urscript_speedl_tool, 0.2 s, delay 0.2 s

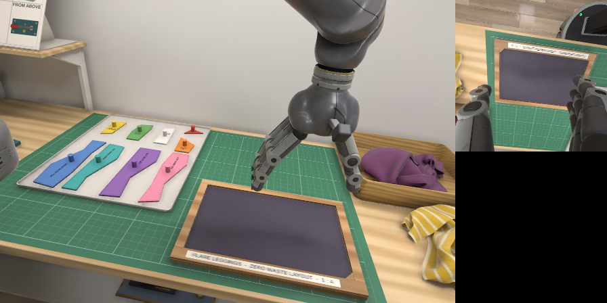R 171 296 433, 0 100 0, -100 0 8, 152, tips 0 -92 176, 30 90 178, 0 90 178, -30 90 178. Camera 485, 4 50 86, 100 -8 0

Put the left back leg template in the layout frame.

speedl(in_tool([0.000, 0.000, 0.088, 0.00, 0.00, 0.00]), a=5)
rq_move(0)
set_thumb([0.000, 0.000, 0.000])
set_index([0.000, 0.000, 0.000])
set_middle([0.000, 0.000, 0.000])
set_ring([0.000, 0.000, 0.000])
